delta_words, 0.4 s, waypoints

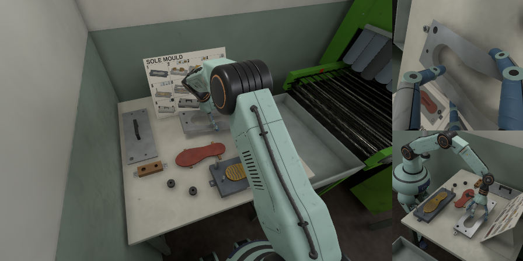R 105 620 622, 45 88 14, -85 48 -23, 109, tips 0 -34 147, 73 28 146, -69 27 148. Base. Head -19 50. Camera 1526, 0 76 65, 100 0 0

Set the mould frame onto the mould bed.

R left 1 up 7 near 1 ccw 1 close 14t500500500i455488504m546487502 B500500500
